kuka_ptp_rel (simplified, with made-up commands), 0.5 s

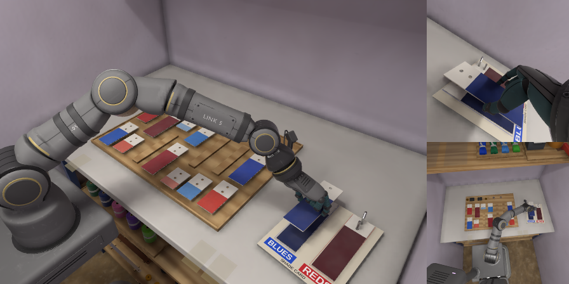R joints 16 57 -46 70 21 31 52, 484 -454 71, 26 -4 -97, -10 -99 1, 33, tips 13 8 105, 12 69 105, 5 37 53. Torso joints 514. Base. Camera -22 -612 651, 58 53 -62, 65 -76 -4

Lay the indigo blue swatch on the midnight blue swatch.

PTP_REL {A1 0.14, A2 -0.10, A3 0.79, A4 1.05, A5 0.35, A6 -1.68, A7 -0.61}
GRIP(17.4)
